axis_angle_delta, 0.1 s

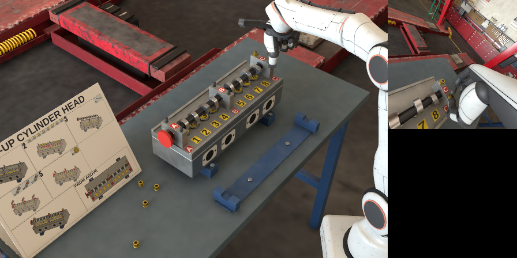R 325 -583 186, 0 0 -100, -12 -99 0, 1, tips 21 49 156, 28 79 158, 9 63 99, -14 59 88, -30 58 79. Base. Camera 478 805 1178, 5 -73 -68, -100 -7 0

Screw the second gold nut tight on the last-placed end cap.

position: 0.1 0.0 0.0; rotation: 0.57 0.80 -0.17 0.1; gripper: 0.0; thumb: 0.7 0.7 -0.4; index: -0.1 -0.7 -0.4; middle: 0.0 0.0 -0.1; ring: 0.0 0.0 0.0; little: 0.0 0.0 -0.1
base: 0.0 0.0 0.0
